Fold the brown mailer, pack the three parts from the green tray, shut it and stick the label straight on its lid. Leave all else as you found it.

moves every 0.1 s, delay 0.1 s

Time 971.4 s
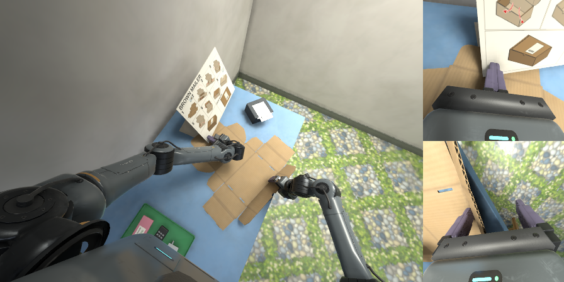C568 R585719272494599509567510427094e594628194 L495712340439556556567500574000e454634288

R513517468489503493500 L484508506
R513517468 L485508506
R512517467
R512517468490503493500 L485508507
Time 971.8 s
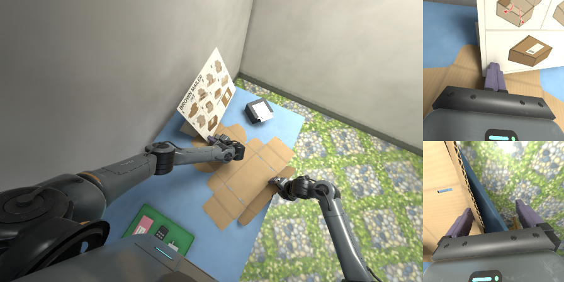C568 R585719270494599508566510425094e595629192 L496712340439556556567500574000e455634288

R512517468
R513517469 L484508507
R513517469489502492500 L484508507
R512517468489503493500 L485508507
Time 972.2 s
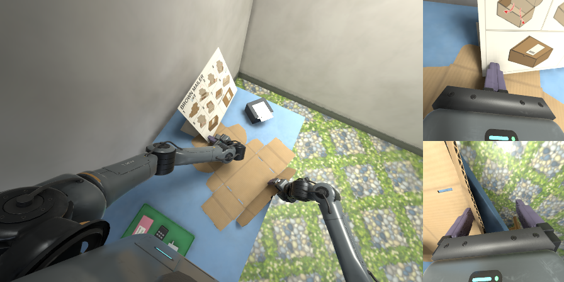C568 R584719269494599509565511424094e595629190 L496712340439556556567500574000e455634288

R512517467e495505499
R512517467489502493500e495505499 L485508507
R512517468489503493500e497502501
R512517468 L484508507
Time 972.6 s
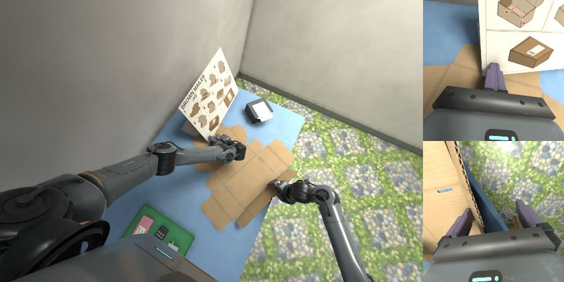C568 R583719267494599509563510423094e594630188 L497712340439556556567500574000e456634287

R512517468489502493500 L484508507
R511517468489502493500 L484508508
R511517467489503493500 L484508508
R511517468 L485508508
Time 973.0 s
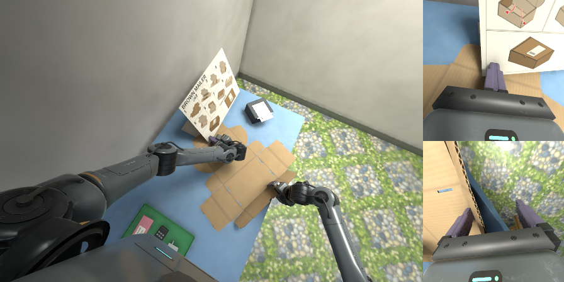C568 R582719265495599509562510422094e594630187 L497712340439556556567500574000e457634287

hold
R513517471
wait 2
L483508508
hold
L482508509
R513517472
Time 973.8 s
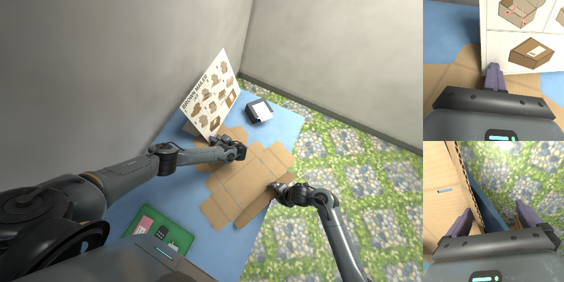C568 R582719264495599509561510421094e594630186 L498712340439556556567500574000e457634287

L481508510
R513518472 L480508510
L479508511
L478508511
L477508512
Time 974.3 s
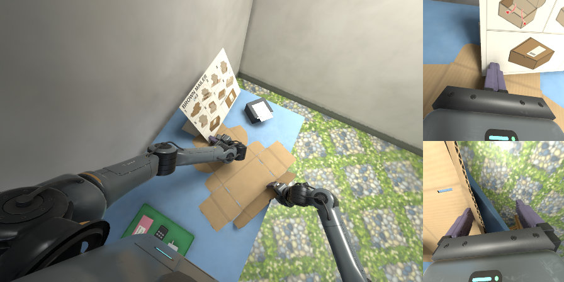C568 R582719264495599509561510421094e594630186 L497712340439556556567500574000e457634287

L476509513
R513518473 L475509513
L474509514
hold
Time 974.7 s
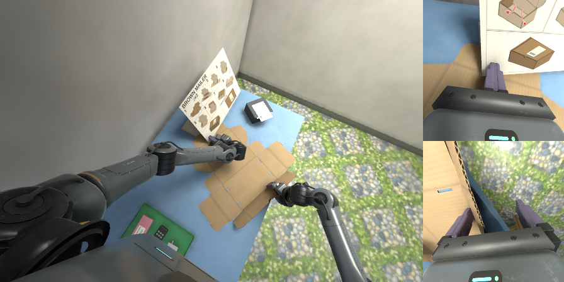C568 R582719264495599509561510421094e594630186 L497712340439557556568500574000e456634287

R512519473 L473509515
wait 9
L472509515
hold
hold
